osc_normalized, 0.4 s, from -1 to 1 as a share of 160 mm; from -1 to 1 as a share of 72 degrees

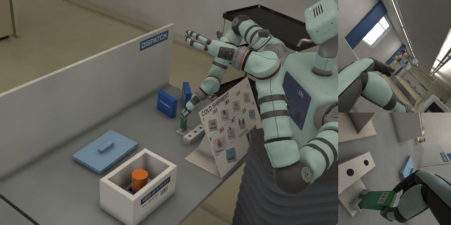R 307 -477 941, 30 -34 -89, 75 66 0, 18, tips 13 18 104, 13 61 105, 5 36 60. L 444 62 1578, 23 -97 8, -97 -24 -9, 81, tips 13 10 103, 18 -89 104, 3 -89 105. Base. Camera 809 1137 2036, -21 -81 -54, -98 21 7

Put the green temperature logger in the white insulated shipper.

[0.035, 0.017, 0.216, 0.000, 0.000, 0.000, 0.91, 0.001, 0.008, -0.002, 0.003, -0.007, -0.002, 0.000, 0.001, -0.020, 0.000, 0.000, 0.000, 0.000, 0.000, 0.000, -1.00, 0.000, 0.000, 0.000, 0.000, 0.000, 0.000, 0.000, 0.000, 0.000, 0.000, 0.000, 0.000]
